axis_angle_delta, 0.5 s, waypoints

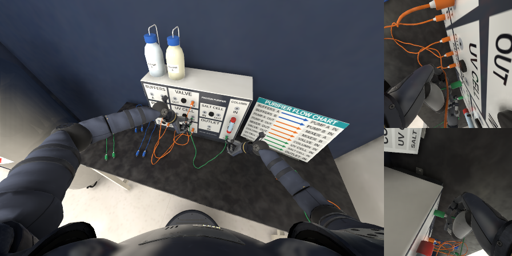R 554 -203 92, 63 76 -18, -9 -15 -98, 0, tips 14 38 106, 19 52 108, 7 45 63, -11 43 56, -22 42 51. L 598 -2 203, 17 -93 -33, -3 -34 94, 0, tips 18 -37 106, 20 -52 108, 7 -45 63, -10 -42 56, -22 -41 51. Base. Head 0 52. Camera 126 0 763, 62 0 -78, 0 -100 0

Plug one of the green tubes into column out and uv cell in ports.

right position: -0.1 0.1 0.0; rotation: 0.03 0.30 0.96 0.1; thumb: 0.5 0.4 -0.1; index: 0.1 -0.5 -0.3; middle: 0.0 0.0 0.2; ring: 0.0 -0.1 0.2; little: 0.1 -0.1 0.1
left position: 0.3 -0.3 0.0; thumb: 0.1 -0.7 -0.3; index: 0.1 0.8 -0.5; middle: 0.0 0.1 0.1; ring: 0.0 0.0 0.1; little: 0.1 0.1 0.1
base: -0.1 0.0 0.0
